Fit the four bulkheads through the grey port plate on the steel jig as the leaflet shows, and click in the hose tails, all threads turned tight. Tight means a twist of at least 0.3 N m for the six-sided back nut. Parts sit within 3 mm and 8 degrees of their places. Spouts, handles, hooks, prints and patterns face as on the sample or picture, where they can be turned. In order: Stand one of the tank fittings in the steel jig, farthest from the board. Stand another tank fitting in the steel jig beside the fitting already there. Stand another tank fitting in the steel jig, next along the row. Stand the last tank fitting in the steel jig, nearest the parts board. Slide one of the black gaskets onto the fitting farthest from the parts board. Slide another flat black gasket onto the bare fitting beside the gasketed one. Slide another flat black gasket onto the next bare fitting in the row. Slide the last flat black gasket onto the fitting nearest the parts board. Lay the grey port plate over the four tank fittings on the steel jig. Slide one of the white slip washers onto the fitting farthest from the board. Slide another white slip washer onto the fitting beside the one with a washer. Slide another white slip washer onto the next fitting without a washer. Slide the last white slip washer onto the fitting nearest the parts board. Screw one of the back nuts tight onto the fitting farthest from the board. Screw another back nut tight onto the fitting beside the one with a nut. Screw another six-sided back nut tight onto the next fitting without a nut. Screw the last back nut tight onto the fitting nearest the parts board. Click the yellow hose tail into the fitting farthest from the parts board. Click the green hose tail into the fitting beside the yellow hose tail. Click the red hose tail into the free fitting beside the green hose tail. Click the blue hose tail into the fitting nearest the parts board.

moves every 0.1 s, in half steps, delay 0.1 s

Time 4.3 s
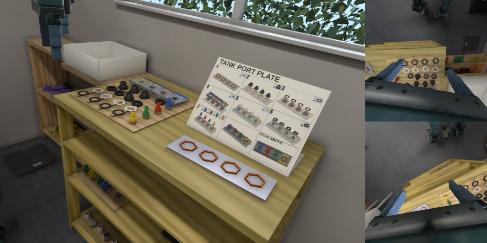C528 R426544402500600501443500582110e397491333 L398546481500600500444500583110e330502511

hold
R500494500 L500494500
R500480500e500482500 L500480500e500482500
R500464500e500464500 L500464500e500464500
R500454500e500454500 L500454500e500454500
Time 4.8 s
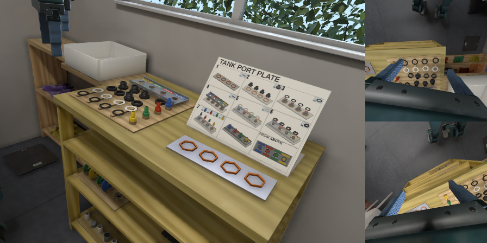C528 R426541403500600501443499582110e397490333 L399543481500600500444500583110e330501511

R500458500e500456500 L500456500e500456500
R500466500e502462499 L500466500e501462502
R500484500e502478499 L500484500e501478502
R500496500
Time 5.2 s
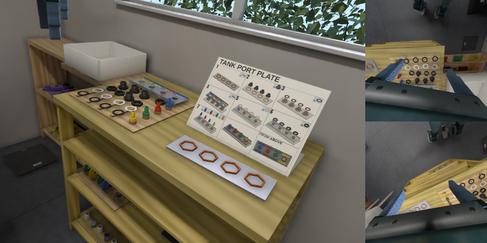C528 R426533402500600501443500582110e397481333 L398535481500600500444500583110e330491511

hold
hold
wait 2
B501499499
B504496498
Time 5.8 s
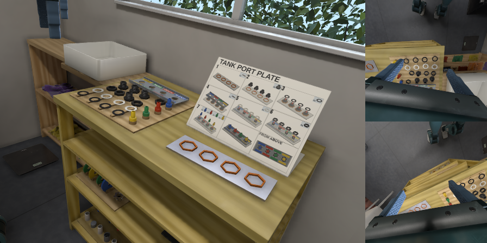C528 R426533402500600501443499582110e397480333 L398535481500600500444500583110e330491511

B507492496
B510488494
B513485491
B516482490
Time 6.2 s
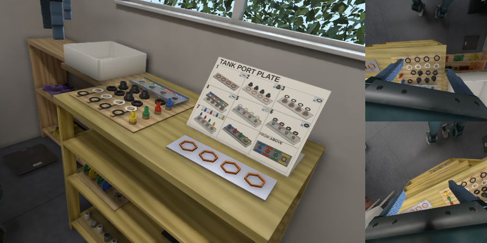C528 R429533400500600501444500583110e400480331 L403535479500600500445500583110e335491510

B519479488
B521476487
B523473485
B525471484
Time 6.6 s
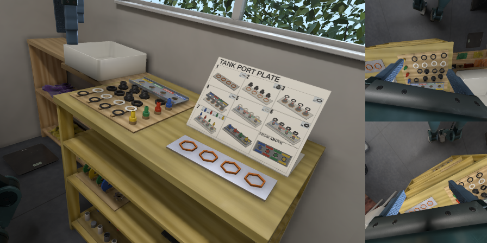C528 R440533393500600500447500585110e409480325 L416535473500600500448500585110e350491506

B527468482
B529466481
B531464480
B532463479
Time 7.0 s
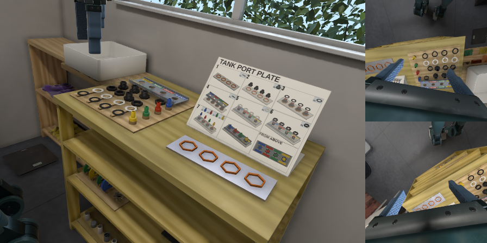C528 R456533382500600501452500587110e421480315 L436535462500600500452500588110e371491499

B533461478
B534460478
B535459478
B536459477
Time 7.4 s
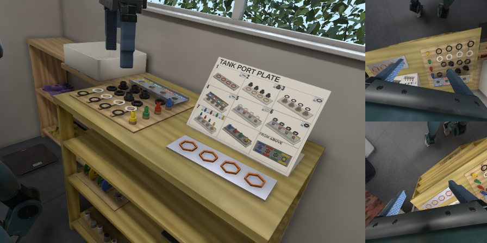C528 R475533367500600501457500590110e435480302 L460535448500600500458500591110e397491489

B536459477
B535459477
B534459477
B534460478
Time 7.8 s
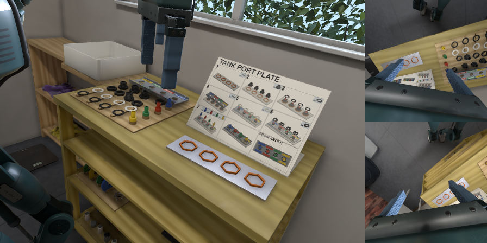C528 R494533349500600501463499593110e450480288 L485535432500600500464500593110e425491476

B534461479
B533462479
B531464480
B529466481
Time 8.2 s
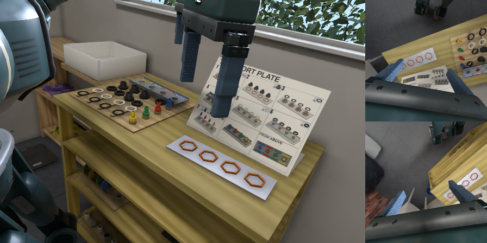C528 R511533331500600501469499595110e463480273 L507535414500600500470500595110e450491463

B527468482
B525470483
B523473485
B521476487
